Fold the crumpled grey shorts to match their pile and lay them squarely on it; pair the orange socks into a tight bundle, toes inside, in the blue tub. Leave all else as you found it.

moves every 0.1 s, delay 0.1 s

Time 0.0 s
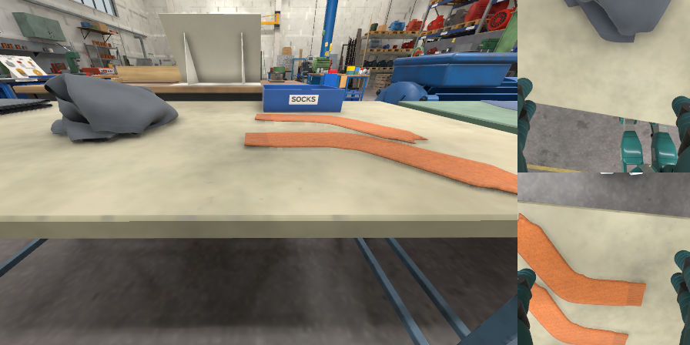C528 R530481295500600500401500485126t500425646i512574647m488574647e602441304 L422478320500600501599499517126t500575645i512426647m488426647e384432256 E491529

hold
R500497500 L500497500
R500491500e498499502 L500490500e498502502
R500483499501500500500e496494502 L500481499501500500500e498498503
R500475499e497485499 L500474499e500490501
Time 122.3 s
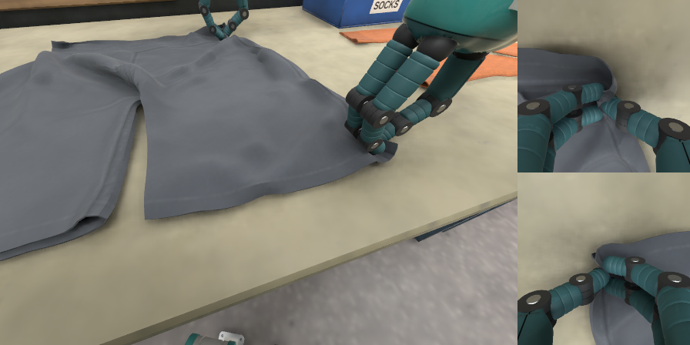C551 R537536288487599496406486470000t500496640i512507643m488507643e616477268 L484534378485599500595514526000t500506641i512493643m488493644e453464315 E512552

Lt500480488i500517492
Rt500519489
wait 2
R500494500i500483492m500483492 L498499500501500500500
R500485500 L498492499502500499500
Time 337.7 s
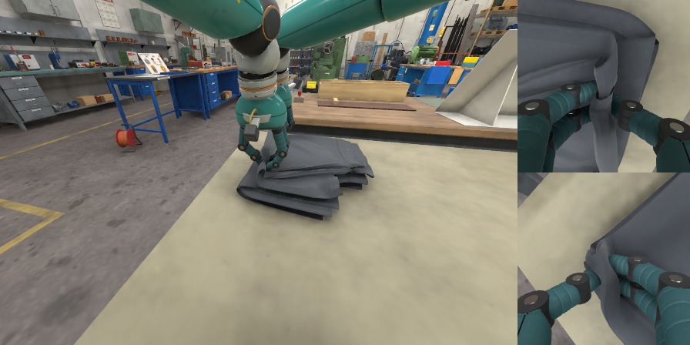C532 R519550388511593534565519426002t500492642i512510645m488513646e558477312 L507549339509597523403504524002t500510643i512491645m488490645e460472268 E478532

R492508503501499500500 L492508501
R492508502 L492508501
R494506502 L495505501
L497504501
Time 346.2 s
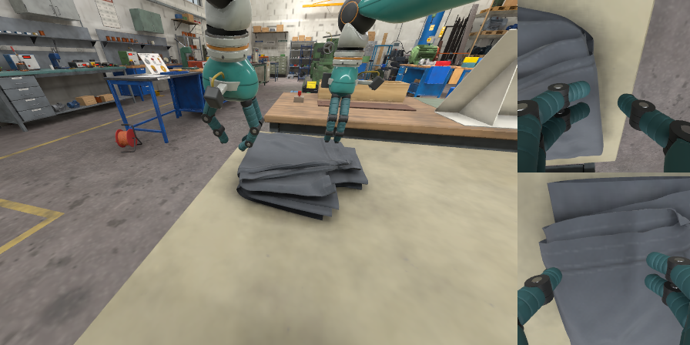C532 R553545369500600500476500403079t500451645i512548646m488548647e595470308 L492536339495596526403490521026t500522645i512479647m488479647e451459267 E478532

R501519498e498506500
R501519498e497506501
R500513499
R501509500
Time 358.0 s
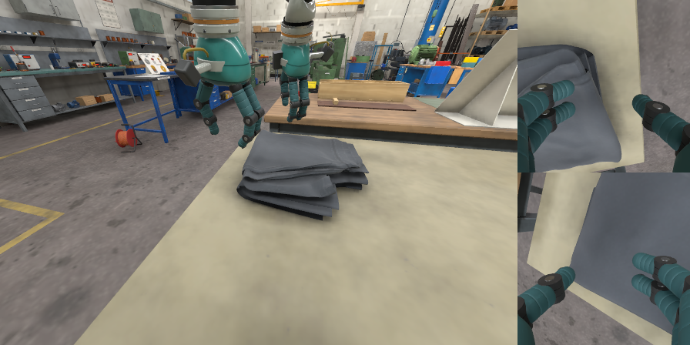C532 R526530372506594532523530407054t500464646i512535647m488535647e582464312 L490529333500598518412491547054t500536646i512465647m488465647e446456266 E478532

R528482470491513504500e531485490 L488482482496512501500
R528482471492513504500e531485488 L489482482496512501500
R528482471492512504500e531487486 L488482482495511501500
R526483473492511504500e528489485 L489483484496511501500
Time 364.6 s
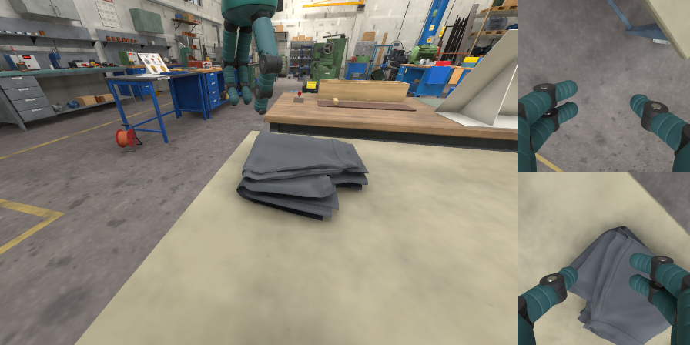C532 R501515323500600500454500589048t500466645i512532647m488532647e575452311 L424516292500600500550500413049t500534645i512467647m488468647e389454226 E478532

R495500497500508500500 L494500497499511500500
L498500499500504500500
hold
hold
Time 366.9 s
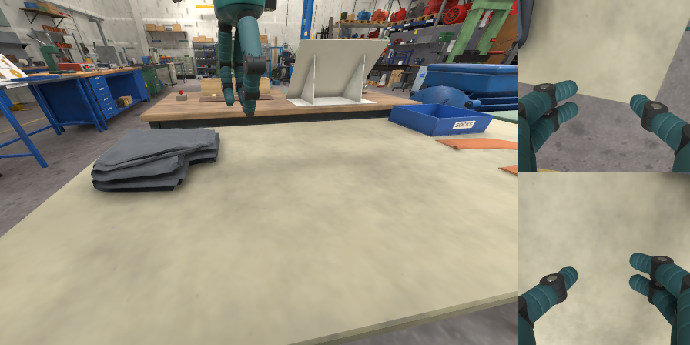C531 R499516322499600500465500594048t500466645i512532647m488532647e570452313 L421515291500600500535500406049t500534645i512467647m488468647e386455224 E478532

hold
B501498500
B501496500
B501494497
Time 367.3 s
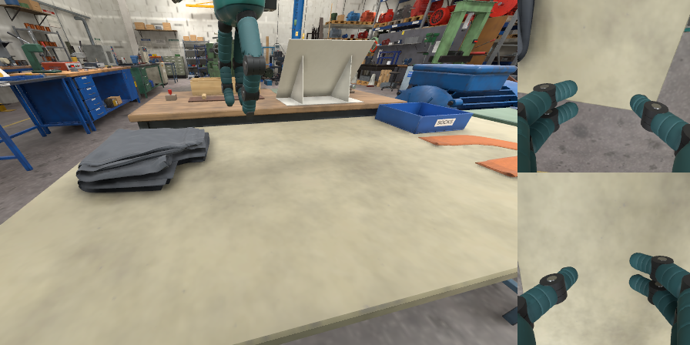C532 R499516322500600500465500594048t500466645i512532647m488532647e573452311 L422516291500600500535500406049t500534645i512467647m488468647e388454224 E478532

B501492495
B501490495
B501488494
B501486493
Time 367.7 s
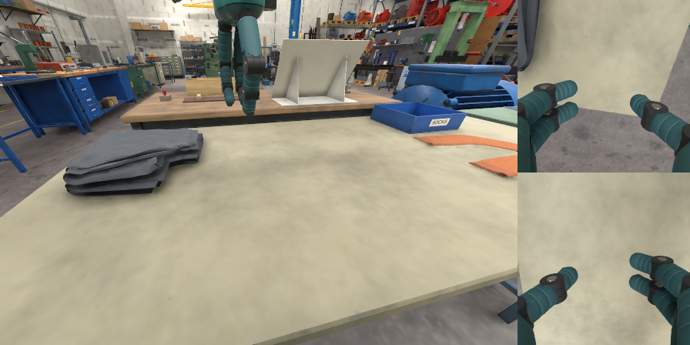C532 R499516322500600500465500594048t500466645i512532647m488532647e572452311 L422516291500600500535500406049t500534645i512467647m488468647e387454223 E478532

B502484492
B503482491
B503480490
B503479489
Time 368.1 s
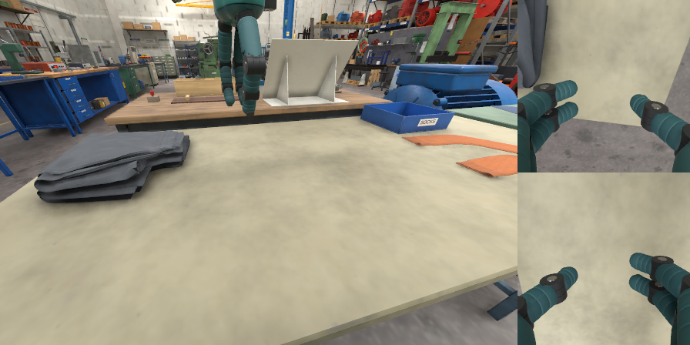C531 R499516322500600500465500594048t500466645i512532647m488532647e572452311 L422516291500600500535500406049t500534645i512467647m488468647e387454223 E478532

B503477488
B503475488
B503473487
B504472486
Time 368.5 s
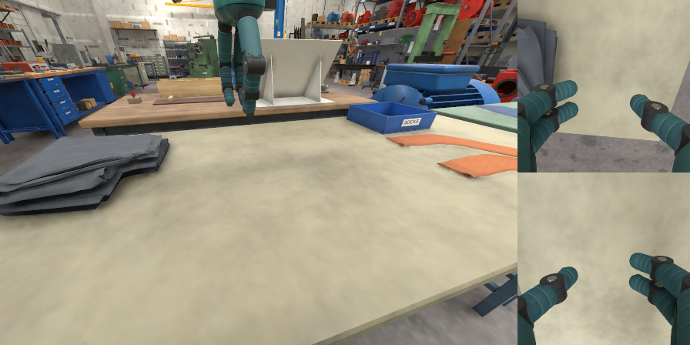C531 R499516322500600500465500594048t500466645i512532647m488532647e571452311 L422516291500600500535500406049t500534645i512467647m488468647e387454223 E478532

B504471485
B504469484
B504467484
B505466483
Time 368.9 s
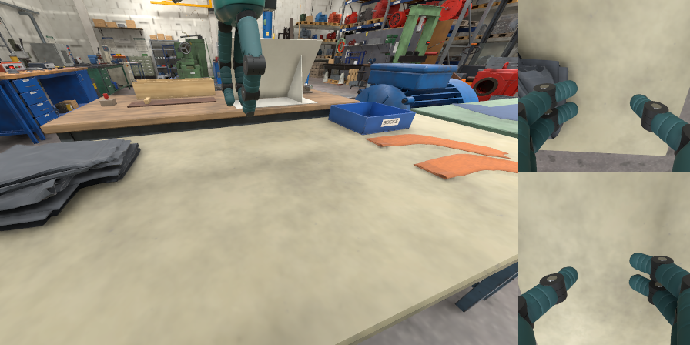C532 R499516322500600500465500594048t500466645i512532647m488532647e571452311 L422516291500600500535500406049t500534645i512467647m488468647e386454222 E478532

B505465483
B505464482
B504463482
B504462481
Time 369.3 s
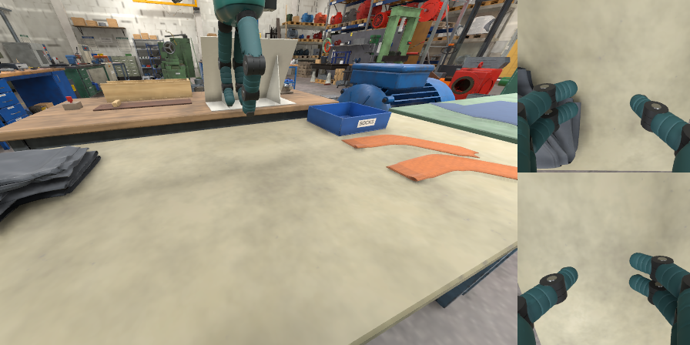C532 R499516322500600500465500594048t500466645i512532647m488532647e571452311 L422516291500600500535500406049t500534645i512467647m488468647e386454222 E478532

B505461481
B505461480
B505460480
B505460480
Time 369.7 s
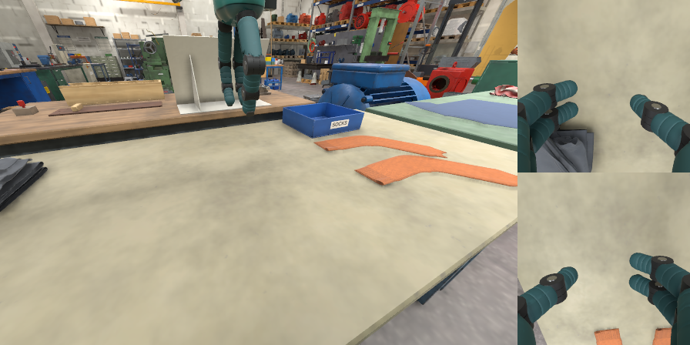C532 R499516322500600500465500594048t500466645i512532647m488532647e570452310 L422516291500600500535500406049t500534645i512467647m488468647e386454222 E478532

B506459480
B505459479
B505459479
B505459479
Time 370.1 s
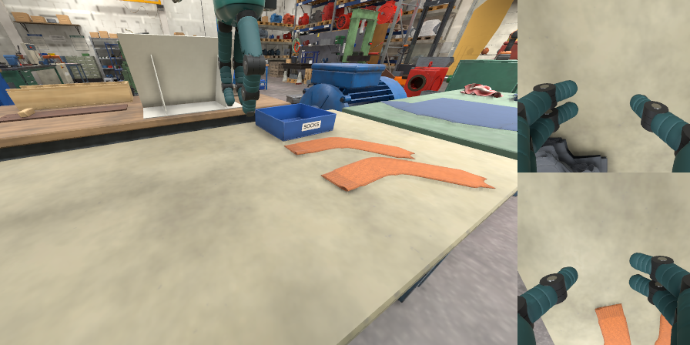C532 R499516322500600500465500594048t500466645i512532647m488532647e570452310 L422516291500600500535500406049t500534645i512467647m488468647e386454222 E478532

B506458480
B505459480
B505459480
B505459479
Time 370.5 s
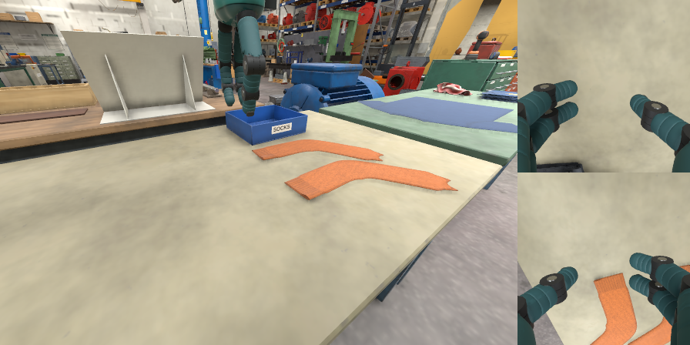C532 R499516322500600500465500594048t500466645i512532647m488532647e570452310 L422516291500600500535500406049t500534645i512467647m488468647e386454222 E478532

B505460480
B505461480
B505461480
B505461481
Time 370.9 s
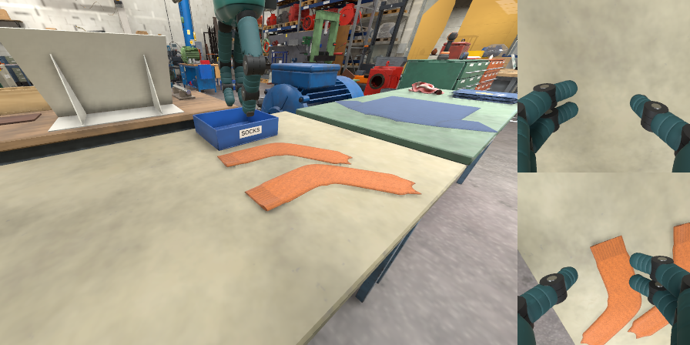C532 R499516322500600500465500594048t500466645i512532647m488532647e570452311 L422516291500600500535500406049t500534645i512467647m488468647e386454222 E478532

B505462482
B505464482
B505465482
B504466483
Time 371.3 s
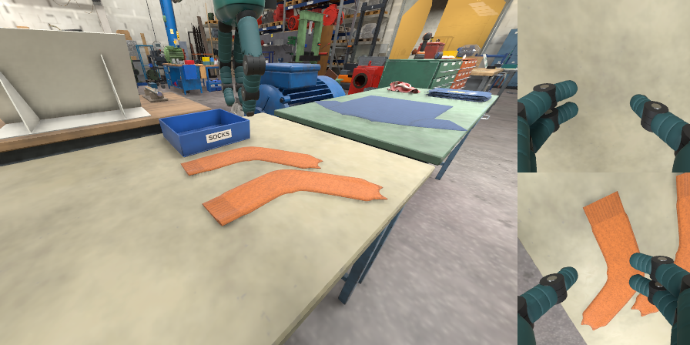C532 R499516322500600500465500594048t500466645i512532647m488532647e570452311 L422516291500600500535500406049t500534645i512467647m488468647e386454222 E478532

B504467484
B504468484
L500500500 B504469484
B504471485
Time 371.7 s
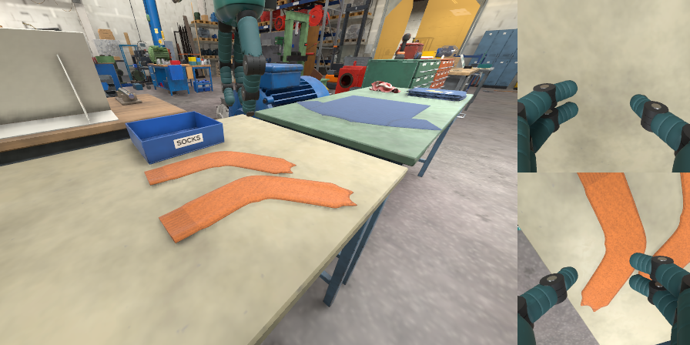C532 R499516322500600500465500594048t500466645i512532647m488532647e571452311 L422515291500600500535500406049t500534645i512467647m488468647e386454222 E478532

B504473487
B504474487
B503476488
B503478489
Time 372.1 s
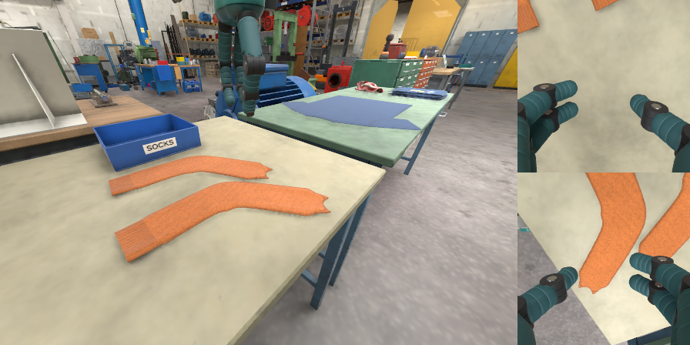C532 R499516322500600500465500594048t500466645i512532647m488532647e571452311 L422516291500600500535500406049t500534645i512467647m488468647e387454223 E478532

B503479490
B503481490
B502483491
B502485493
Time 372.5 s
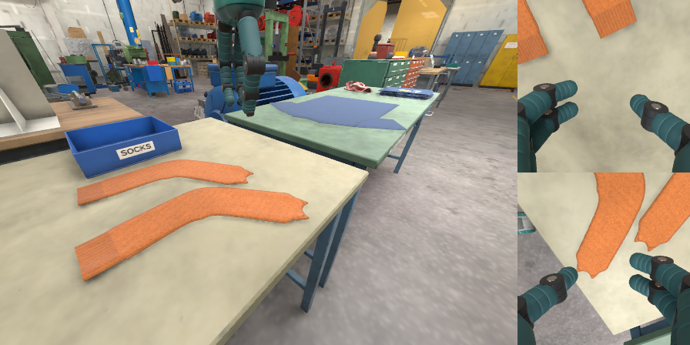C532 R499516322500600500465500594048t500466645i512532647m488532647e572452311 L422516291500600500535500406049t500534645i512467647m488468647e387454223 E478532

B502487494
B502489495
B501491495
B501493496
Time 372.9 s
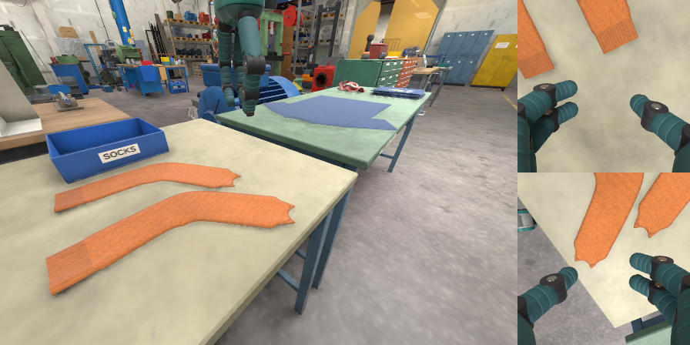C532 R499516322500600500465500594048t500466645i512532647m488532647e572452311 L422516291500600500535500406049t500534645i512467647m488468647e387454224 E478532

B500495497
hold
hold
hold
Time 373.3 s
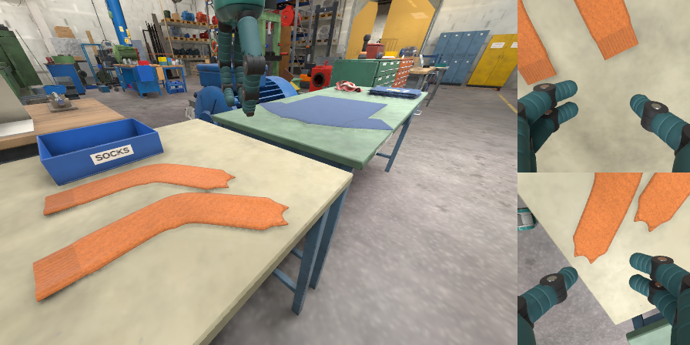C532 R499516322500600500465500594048t500466645i512532647m488532647e573452311 L422516291500600500535500406049t500534645i512467647m488468647e388454224 E478532

hold
hold
hold
E506501
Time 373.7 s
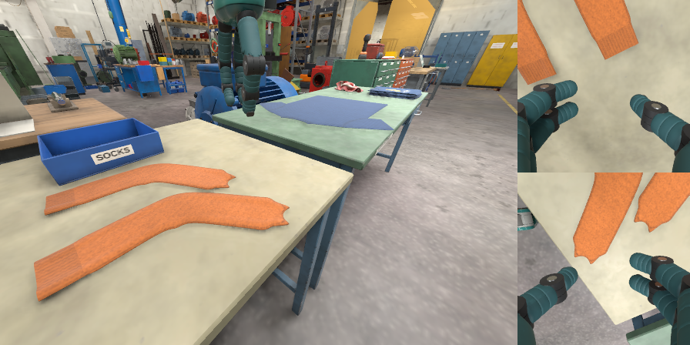C532 R499516322500600500465500594048t500466645i512532647m488532647e573452311 L422516291500600500535500406049t500534645i512467647m488468647e388454224 E478532

E526505
E554510
E576514
E579514
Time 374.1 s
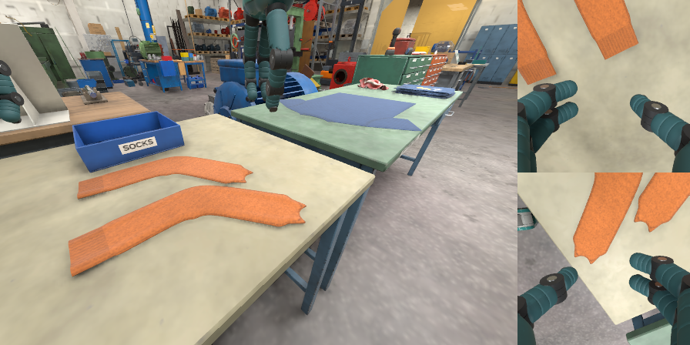C533 R511515322500600500478500597048t500466645i512532647m488532647e583452302 L431515302500600500522500403049t500534645i512467647m488468647e388454240 E486533

E559511
hold
hold
hold
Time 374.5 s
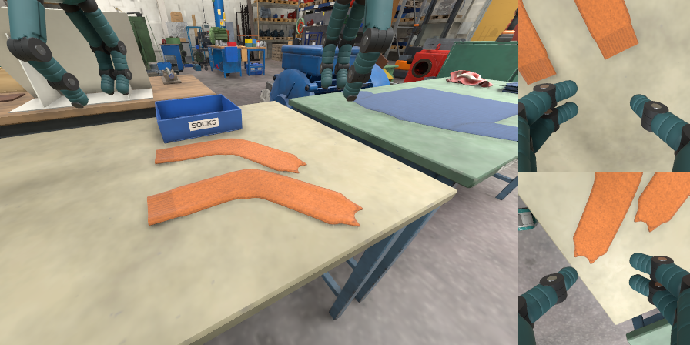C536 R534514318500600500502500600048t500466645i512532647m488532647e599451281 L451514318500600500498500400049t500534645i512467647m488468647e395453268 E499536

hold
hold
hold
R500505503500497500500t500502500i500498500m500498500 L499504505500493500500t500499500i500502500m500502500
R499509506501493500500t500503500m500497500 L497509509500486499500t500497500m500503500
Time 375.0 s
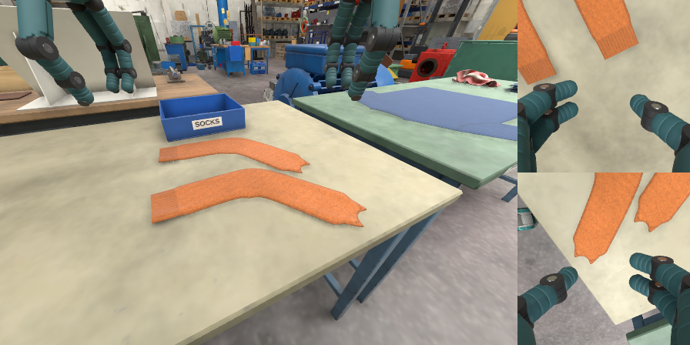C536 R535514318500600500502500600048t500466645i512532647m488532647e599451280 L451514318500600500498500400049t500534645i512467647m488468647e395453269 E500536

R499512507501492500500t500510498i500493498m500492498 L497512511499484499500t500489498i500508498m500508498
R498511508501492501500t500503499i500497499m500497499 L496511511499483500500t500497500i500503500m500503500
R498511507501492501500t500499500i500500501m500501500 L497510511500483500500t500490498i500509499m500508499
R499510507501493500500t500496501i500502501 L497510511500484499500t500504501i500498501m500497501
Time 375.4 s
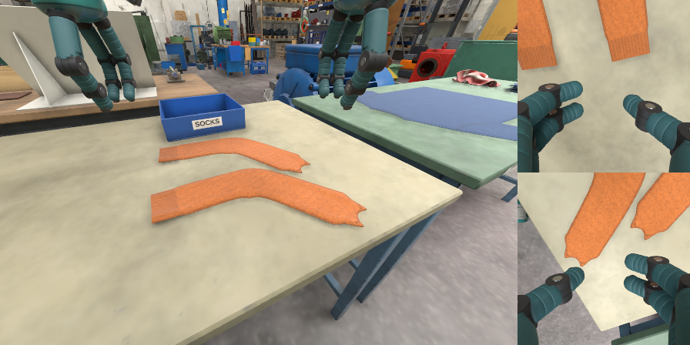C536 R534519321499600501490499600037t500473644i512528646m488527646e598453281 L450519323501600499523499403038t500527644i512472646m488473646e397455270 E500536

R499511507501493500500i500502501 L497511511500484499500
R499511507501492500500 L497511511500483499500i500495501
R499511507501492500500 L497510511500483500500
R499511507501492501500 L497510511500484500500
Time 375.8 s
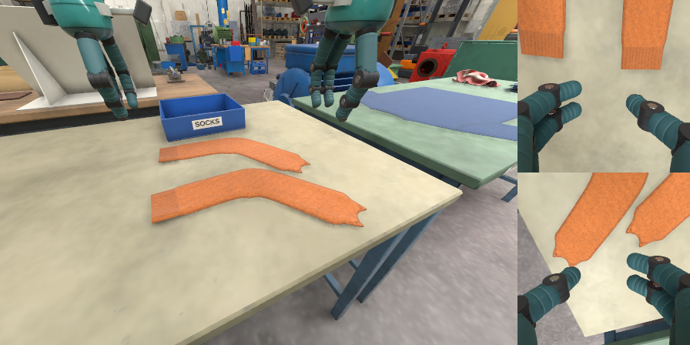C536 R534524324499600502479498598043t500469645i512530647m488530646e597456282 L449523328503600499546498411042t500530645i512471647m488471647e398458272 E500536

R499511507501492501500 L497511511500484499500
R498510507501492500500 L497511511500483499500
R498510507501492500500 L497510511499483499500
R499511507501492500500 L497510511499484499500
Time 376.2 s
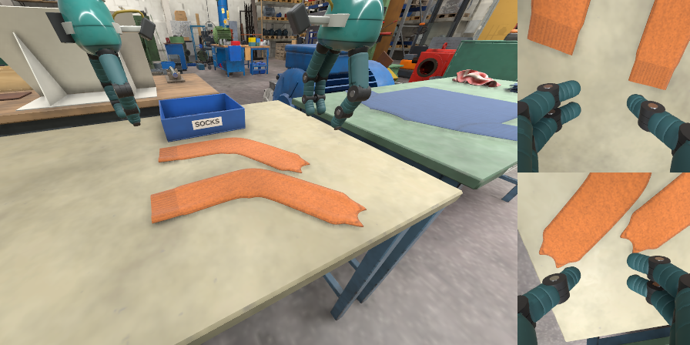C536 R533528327498600503467497594043t500469645i512530647m488530646e596459283 L447528333504600499567497425043t500531645i512470647m488470647e400461273 E500536

R500511507501493500500 L497511511500484500500
R499511507501493501500 L497511511500483500500
R498511507501492501500 L497511511500483499500
R498511507501492500500 L497511511500484499500
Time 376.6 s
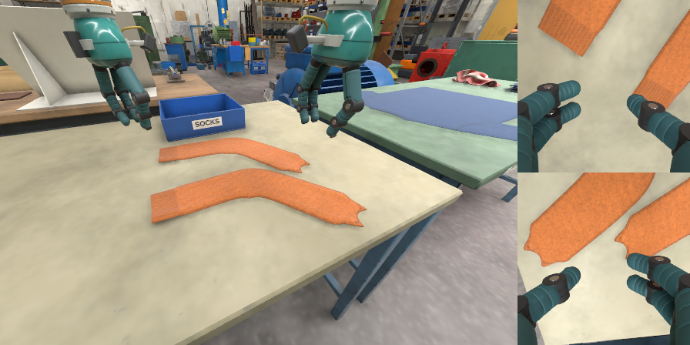C536 R533533330497600504457495590043t500469645i512530647m488530646e594463284 L446532337505600499583495444043t500531645i512470647m488470647e402464275 E500536

R499511507500492500500 L497511511500484500500
R499511507501492500500 L496510511500484500500
R498511507501492501500 L497510511500483499500
R498511507501492501500 L497511511500483499500
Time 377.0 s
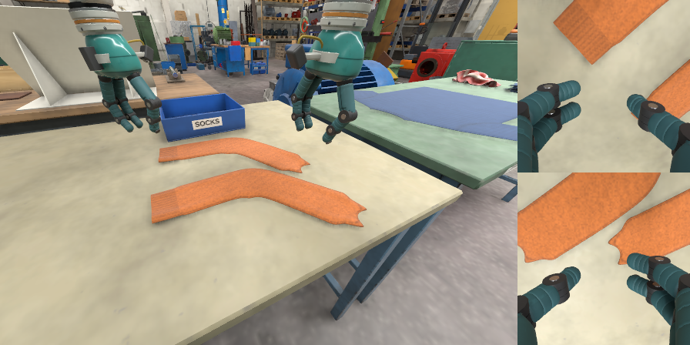C536 R532538333496600504446495584043t500469645i512530647m488530646e592466285 L444537342506600500594494466043t500531645i512470647m488470647e405467277 E500536

R499511508501493500500 L497511511500484499500
R499511507501492500500 L497510511500484500500
R499510507501492500500e495503502 L497510511499483500500
R499510507501493500500e495503502 L498510510499483499500e510504505
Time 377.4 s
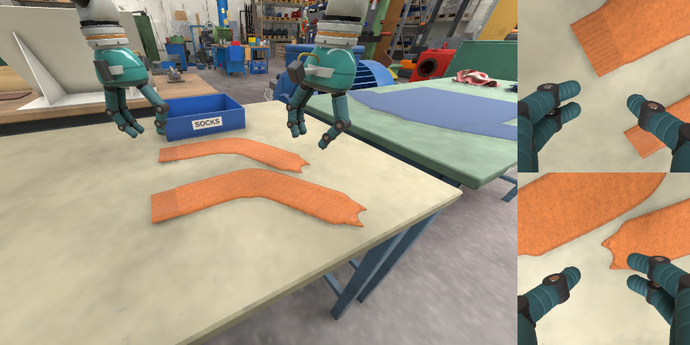C536 R531543336495600504437494577043t500469645i512530647m488530646e590469286 L443541347507600501599493490043t500531645i512470647m488470647e408470279 E500536

R499511507501493500500e494506501 L497511510500484499500
R499511507501492501500e494507501 L497510512501484500500
R499511508501492501500 L497511511500483500500
R499512507501492500500 L497511511499483499500
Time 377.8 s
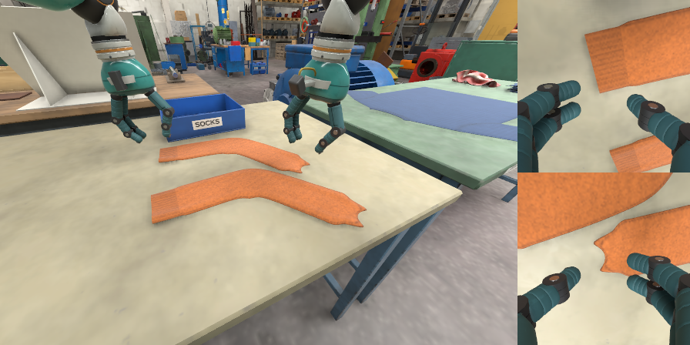C536 R531547339494600505429492570043t500469645i512530647m488530646e588471286 L442546352508600502599492515043t500531645i512470647m488470647e413472281 E500536

R498511507501492500500 L496511511500484499500
R499509507501493500500 L497510510500485500500
R499506504 L499506506500491500500
L500502502500497500500
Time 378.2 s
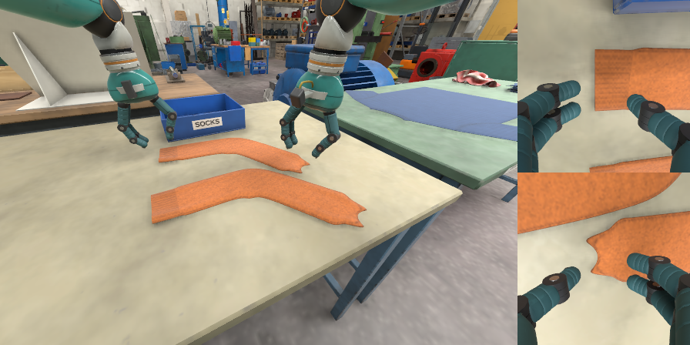C536 R530552342494600505421492561043t500469645i512530647m488530646e585475287 L441551356508600503592491537043t500531645i512470647m488470647e418476283 E500536

R500500500500500500500
hold
R500501500 L500501500
R500508500 L499507500
R499515500 L499514499
